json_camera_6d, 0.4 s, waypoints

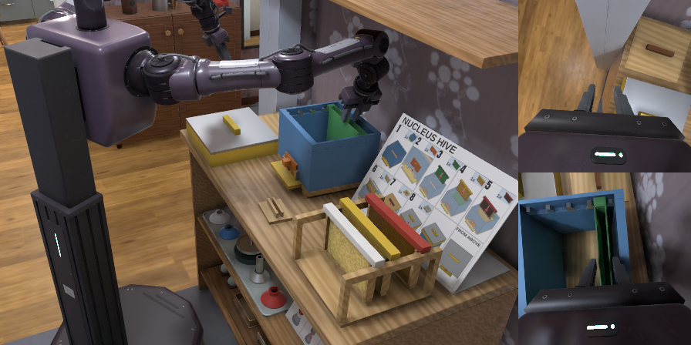R 277 -170 1597, -16 53 83, 94 -17 29, 29. L -126 -426 1932, 32 66 68, 57 44 -69, 34. Base. Camera 900, 1 -85 -53
{"right": {"position": [0.277, -0.170, 1.597], "rotation": [-0.296, -0.828, 0.476, 0.941, -0.167, 0.294], "gripper": 0.029}, "left": {"position": [-0.126, -0.426, 1.932], "rotation": [0.758, -0.609, 0.235, 0.570, 0.441, -0.694], "gripper": 0.034}, "base": [0.000, 0.000, 0.000]}

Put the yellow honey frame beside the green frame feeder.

{"right": {"position": [0.273, -0.173, 1.541], "rotation": [-0.342, -0.884, 0.317, 0.934, -0.285, 0.214], "gripper": 0.040}, "left": {"position": [-0.126, -0.425, 1.931], "rotation": [0.757, -0.609, 0.235, 0.570, 0.441, -0.693], "gripper": 0.034}, "base": [0.000, 0.000, 0.000]}
